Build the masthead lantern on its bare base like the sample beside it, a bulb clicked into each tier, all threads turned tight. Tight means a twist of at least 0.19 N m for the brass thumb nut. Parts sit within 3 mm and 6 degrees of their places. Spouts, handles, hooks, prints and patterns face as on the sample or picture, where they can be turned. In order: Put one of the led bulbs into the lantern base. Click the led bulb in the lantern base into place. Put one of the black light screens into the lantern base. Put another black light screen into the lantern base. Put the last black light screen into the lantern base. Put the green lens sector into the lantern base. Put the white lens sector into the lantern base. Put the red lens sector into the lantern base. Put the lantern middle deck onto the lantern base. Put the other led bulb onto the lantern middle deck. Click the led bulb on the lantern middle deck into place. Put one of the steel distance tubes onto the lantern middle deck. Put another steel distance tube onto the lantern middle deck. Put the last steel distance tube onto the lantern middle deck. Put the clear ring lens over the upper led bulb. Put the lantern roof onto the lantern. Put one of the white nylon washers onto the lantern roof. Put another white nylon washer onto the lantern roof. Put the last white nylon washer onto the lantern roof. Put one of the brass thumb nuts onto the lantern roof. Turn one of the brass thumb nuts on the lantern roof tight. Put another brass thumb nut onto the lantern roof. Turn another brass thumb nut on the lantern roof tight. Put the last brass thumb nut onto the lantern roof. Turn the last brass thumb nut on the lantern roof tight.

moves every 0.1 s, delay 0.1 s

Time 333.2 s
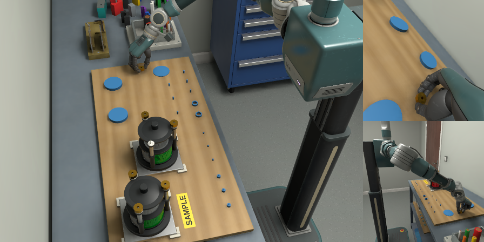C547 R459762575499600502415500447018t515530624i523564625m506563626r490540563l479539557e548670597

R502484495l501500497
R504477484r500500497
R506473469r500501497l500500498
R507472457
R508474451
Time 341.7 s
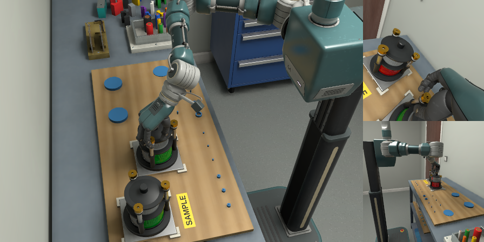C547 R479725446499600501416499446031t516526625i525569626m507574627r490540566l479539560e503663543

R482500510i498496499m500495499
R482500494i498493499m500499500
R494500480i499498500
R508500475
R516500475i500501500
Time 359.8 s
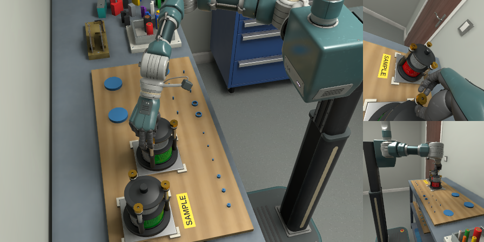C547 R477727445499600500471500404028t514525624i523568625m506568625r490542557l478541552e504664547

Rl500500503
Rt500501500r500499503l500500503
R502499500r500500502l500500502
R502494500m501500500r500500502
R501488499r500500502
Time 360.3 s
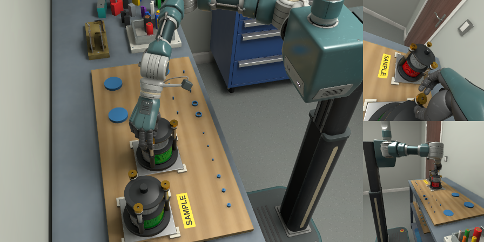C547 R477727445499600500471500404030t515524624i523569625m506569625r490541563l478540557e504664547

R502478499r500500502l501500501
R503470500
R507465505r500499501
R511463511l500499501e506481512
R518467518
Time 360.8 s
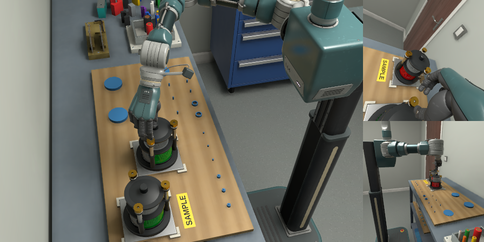C547 R478713447499600500471499404030t515524624i523569625m507569625r490540566l479540559e505656551

R524471523
R525477525
R523482523
R517488516
R512492510
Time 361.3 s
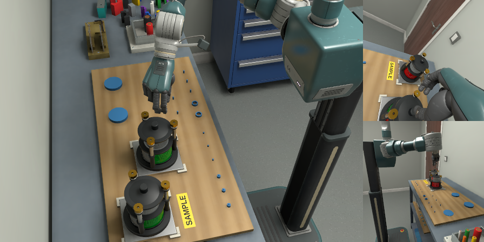C547 R489699459499600499471499404030t515524624i523569625m507569625r490540566l479539560e512652563

R507496504
hold
hold
hold
hold
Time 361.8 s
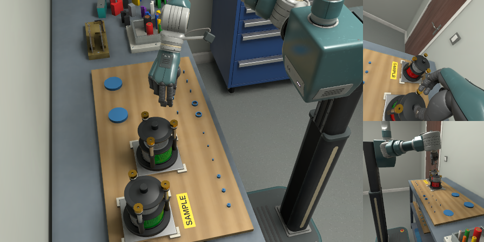C547 R491698461499600500471499404030t515524624i523569625m507569625r490540566l479539560e513651565

hold
hold
hold
hold
hold
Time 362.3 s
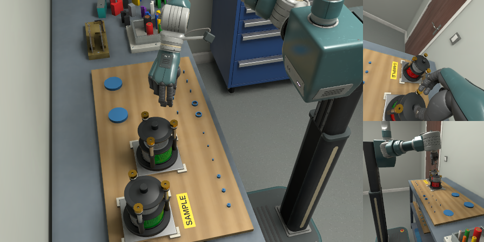C547 R491698461499600500471499404030t515524624i523569625m507569625r490540566l479539560e513651565

done
